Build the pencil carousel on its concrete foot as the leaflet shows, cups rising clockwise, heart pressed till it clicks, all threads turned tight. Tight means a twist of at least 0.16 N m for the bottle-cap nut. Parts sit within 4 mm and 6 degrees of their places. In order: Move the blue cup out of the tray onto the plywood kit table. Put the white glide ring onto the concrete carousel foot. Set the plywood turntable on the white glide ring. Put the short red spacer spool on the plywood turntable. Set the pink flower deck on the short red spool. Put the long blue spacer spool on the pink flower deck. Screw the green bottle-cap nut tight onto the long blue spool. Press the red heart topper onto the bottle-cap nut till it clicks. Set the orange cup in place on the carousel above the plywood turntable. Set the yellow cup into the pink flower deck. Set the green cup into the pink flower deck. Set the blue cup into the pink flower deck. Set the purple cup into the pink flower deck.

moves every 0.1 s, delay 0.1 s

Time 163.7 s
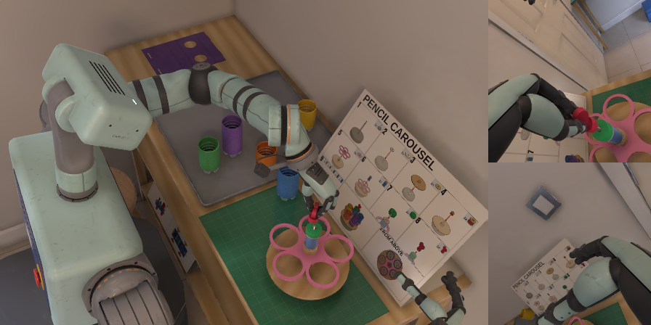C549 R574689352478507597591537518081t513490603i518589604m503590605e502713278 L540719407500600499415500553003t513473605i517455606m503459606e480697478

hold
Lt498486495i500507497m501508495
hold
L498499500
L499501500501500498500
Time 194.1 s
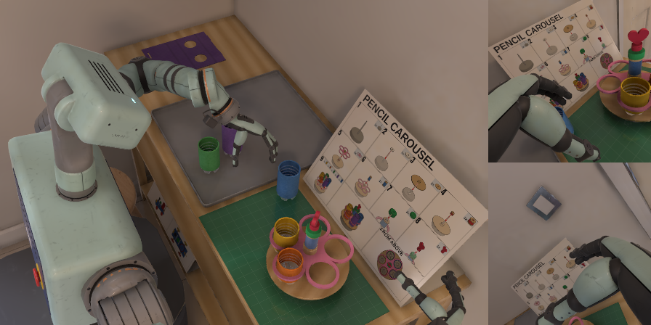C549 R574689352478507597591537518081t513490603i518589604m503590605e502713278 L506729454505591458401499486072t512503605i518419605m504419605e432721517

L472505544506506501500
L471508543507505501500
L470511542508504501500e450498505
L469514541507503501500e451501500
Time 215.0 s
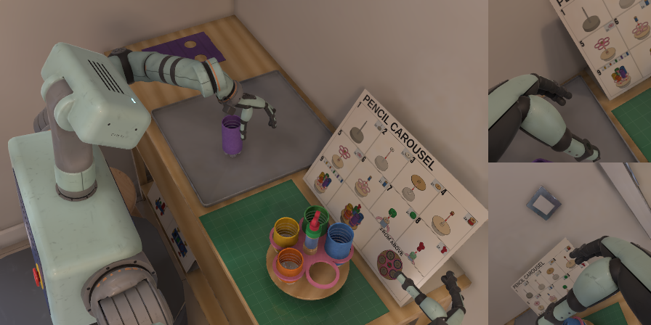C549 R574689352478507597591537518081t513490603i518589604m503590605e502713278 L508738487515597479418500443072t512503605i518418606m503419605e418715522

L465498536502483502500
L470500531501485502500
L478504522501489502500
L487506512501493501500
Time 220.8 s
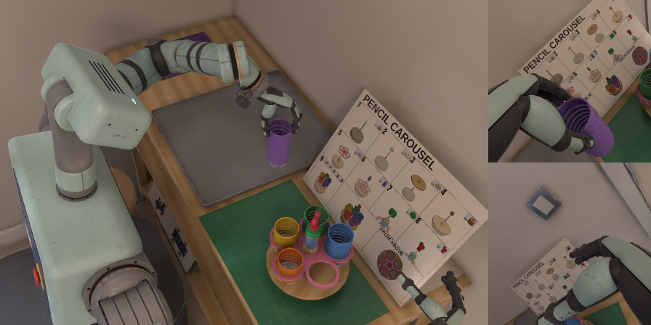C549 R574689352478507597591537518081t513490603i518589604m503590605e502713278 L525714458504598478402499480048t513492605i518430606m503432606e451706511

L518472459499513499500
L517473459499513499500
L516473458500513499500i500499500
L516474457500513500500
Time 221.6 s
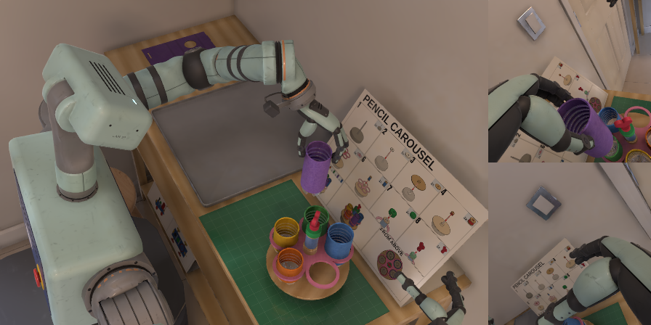C549 R574689352478507597591537518081t513490603i518589604m503590605e502713278 L540692419495598479402499519049t513492604i518429606m503432606e477690483

L513490453499510499500t500499500
L510503459499508499500
L506519467499505499500
L503533477499503499500
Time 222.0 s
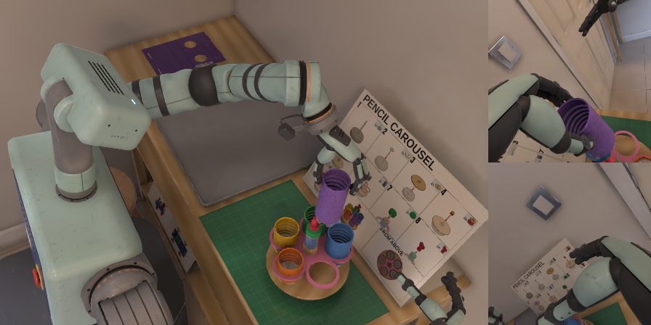C549 R574689352478506597591537518081t513490603i518589604m503590605e502712278 L546693398492598479406499533049t513492604i518429606m503432606e484688462

L500544486
L499549492
L498548496
L498541498
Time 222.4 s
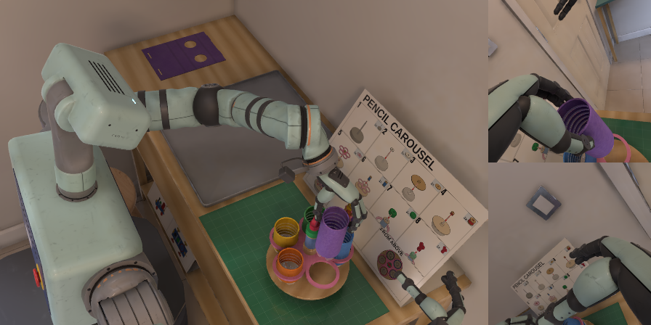C549 R574689353478507597591537518081t513490603i518589604m503590605e502712278 L546712393492597479406500534049t513492604i518429606m503432606e485698462

L498533499
L498522500
L498512501
L498505501
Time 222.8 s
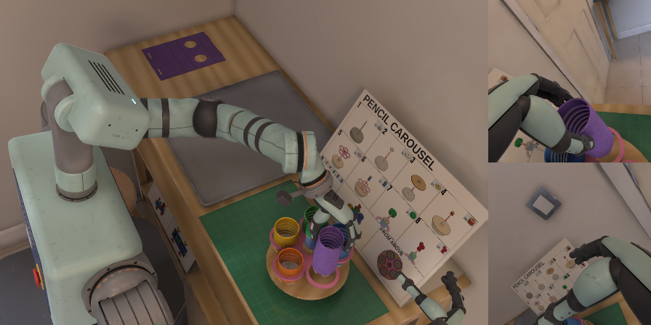C549 R574689352478507597591537518081t513490603i518589604m503590605e502712278 L546726393492597479406500534049t513492604i518429606m503432606e483710464

hold
hold
hold
hold
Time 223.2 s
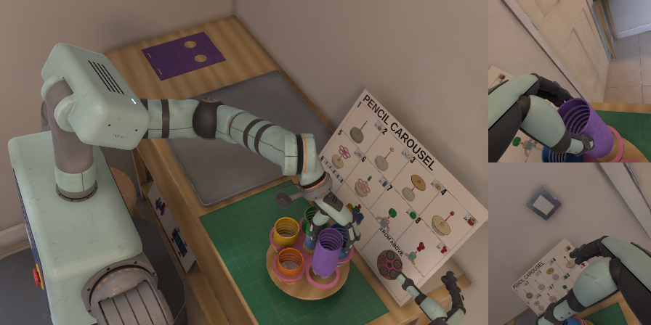C549 R574689352478507597591537518081t513490603i518589604m503590605e502712278 L546726393492597479406500534049t513492604i518429606m503432606e483710464

hold
L498497501
hold
L498498501
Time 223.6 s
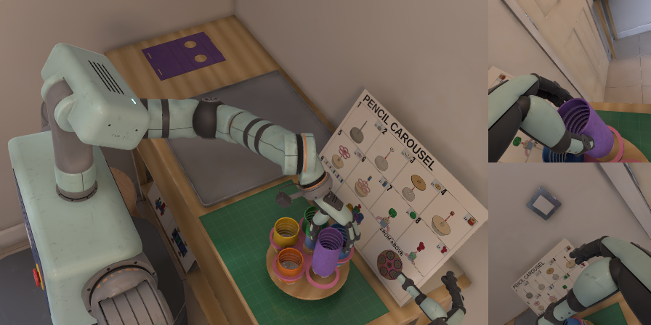C549 R574689352478507597591537518081t513490603i518589604m503590605e502712278 L546726393492597479406500534049t513492604i518429606m503432606e483710464

hold
hold
L498501500499500499500
L497503500498500498500
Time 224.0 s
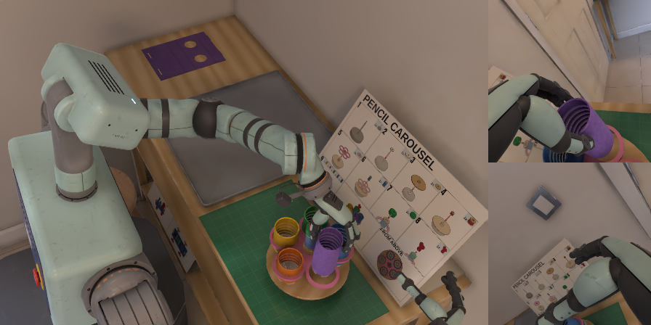C549 R574689352478507597591537518081t513490603i518589604m503590605e502712278 L546726393492597479406500534049t513492604i518429606m503432606e483710464

L497505500498500498500e499503505
L498508500e499500505
L499511501
L499513500
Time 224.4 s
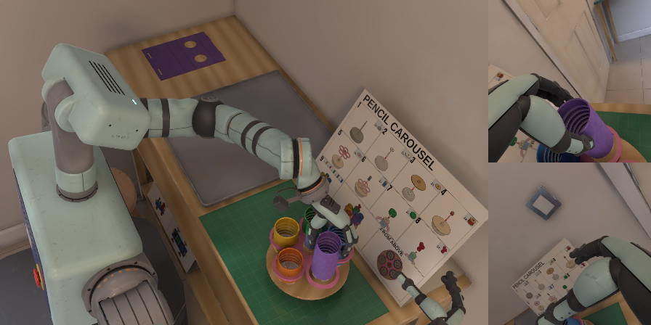C549 R574689352478507597591537518081t513490603i518589604m503590605e502713278 L546730393494597477406502534049t513492604i518429606m503432606e482711466

L498516500
L498519500
L499518501
L499514501
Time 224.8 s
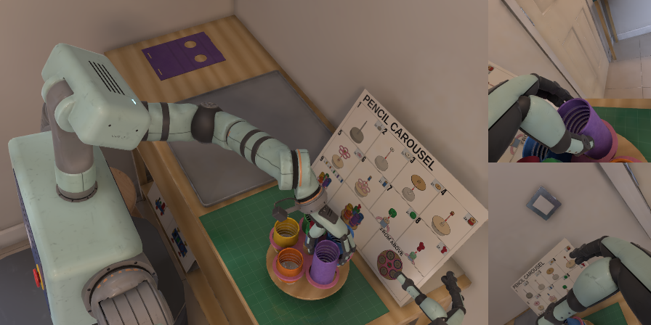C549 R574689352478507597591537518081t513490603i518589604m503590605e502712278 L545738392494597477406502534049t513492604i518429606m503432606e481716466

L498507501
hold
hold
hold
L499498500m500501500
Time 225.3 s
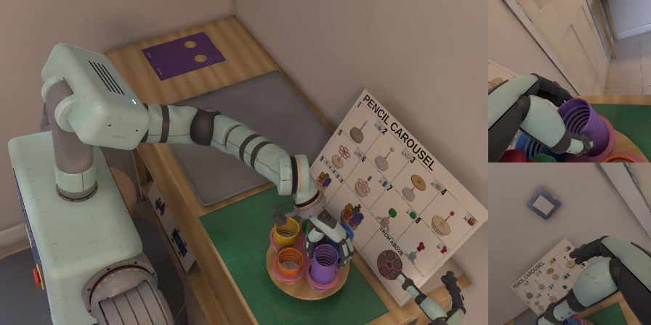C549 R574689352478507597591537518081t513490603i518589604m503590605e502712278 L545741393494597477406502534049t513492604i518429606m503432606e480719466

L499497500t500499500m500501500
Lt500501500i500499500m500499500
Lt500502500i500498500m500498500
Lt500503500i500497500m500497500
L498497501t500504500i500496500m500496500
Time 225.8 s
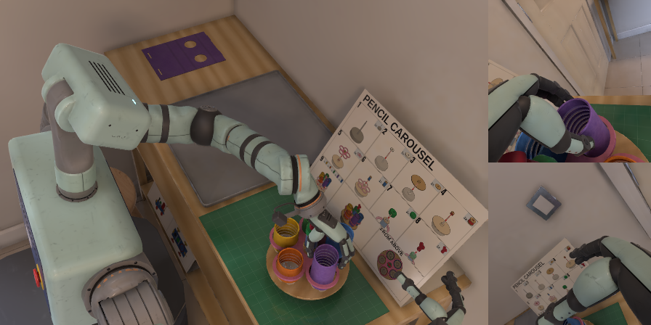C549 R574689352478507597591537518081t513490603i518589604m503590605e502712278 L546741392494597477406502534051t513493604i518428606m503431606e480719466

L498492501t500508500i500491500m500489500
L495486501t500508500i500491500m500489500
L486480499498500500500i500495499
L476475495497500501500m501497499
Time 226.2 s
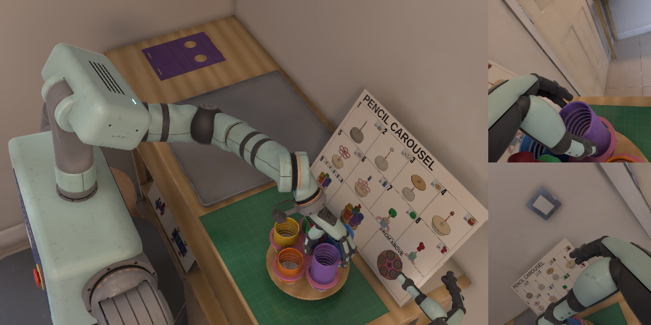C549 R574689352478507597591537518081t513490603i518589604m503590605e502712278 L545738393494597477406502534066t512500604i518420606m503422606e481717467

L464475489496501502500
L455477486495501503500
L452477485494500503500
L451476486494500503500
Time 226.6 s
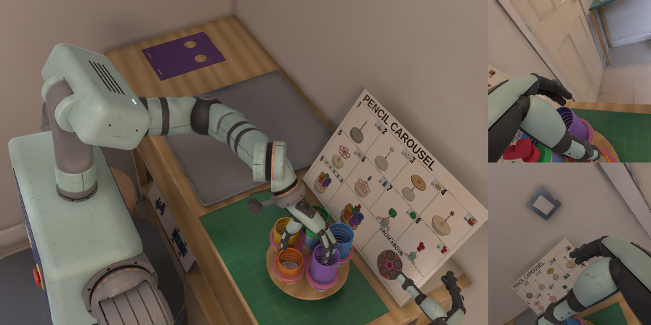C549 R574689352478507597591537518081t513490603i518589604m503590605e502712278 L528727388491595470406502534071t512503604i518419605m504419605e480713472

L450476488494500503500
L450476489494500504500
L449478492494501504500e500488505
L449481494494501503500e500489504
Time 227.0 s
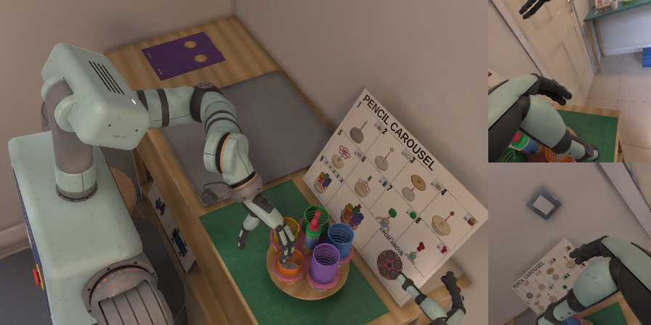C549 R574689352478507597591537518081t513490603i518589604m503590605e502712278 L509718383488592462406502534071t512503604i518419605m504419605e480708475

L453483495496501503500e501485503
L459484495497501502500
L470487495
L481490496
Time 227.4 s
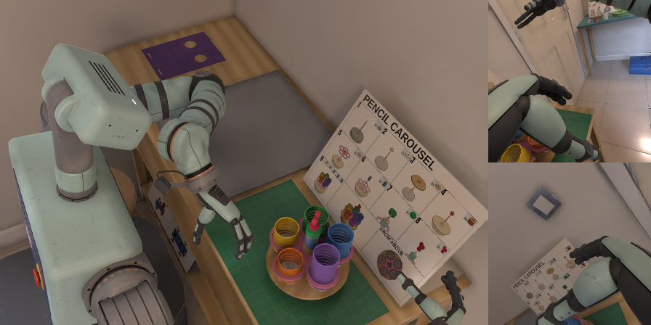C549 R574689352478507597591537518081t513490603i518589604m503590605e502713278 L488710380485589456406501534071t512503604i518419605m504419605e480699476

L490494498500501501500
hold
hold
hold
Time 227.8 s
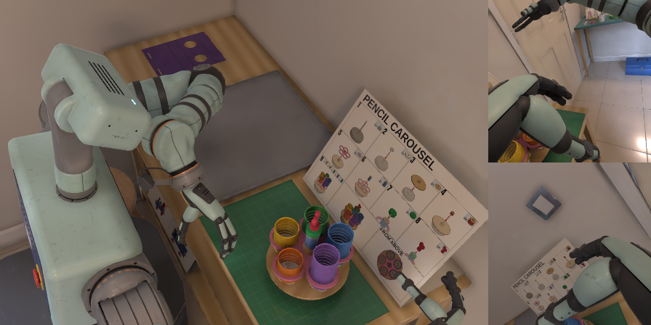C549 R574689352478507597591537518081t513490603i518589604m503590605e502713278 L485709379484589456406500535071t512503604i518419605m504419605e481697476

hold
hold
hold
hold
